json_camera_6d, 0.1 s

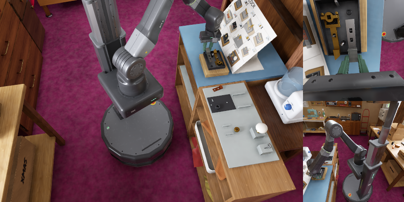R 333 -314 1333, 4 53 85, -99 13 -4, 23. Base. Camera 1044, -4 -53 -85
{"arm": {"position": [0.333, -0.314, 1.333], "rotation": [0.130, 0.839, -0.529, -0.991, 0.131, -0.037], "gripper": 0.023}, "base": [0.000, 0.000, 0.000]}

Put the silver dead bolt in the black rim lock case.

{"arm": {"position": [0.333, -0.310, 1.339], "rotation": [0.131, 0.838, -0.530, -0.991, 0.132, -0.036], "gripper": 0.000}, "base": [0.000, 0.000, 0.000]}
